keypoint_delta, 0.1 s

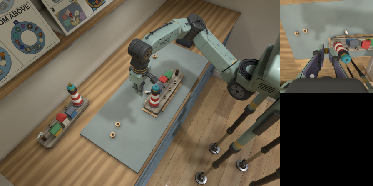R -4 758 547, -1 100 0, 59 1 80, 13. Base. Camera 977, 0 82 57, 100 1 0

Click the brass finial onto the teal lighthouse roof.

R542479519509499511493499491 B500500500
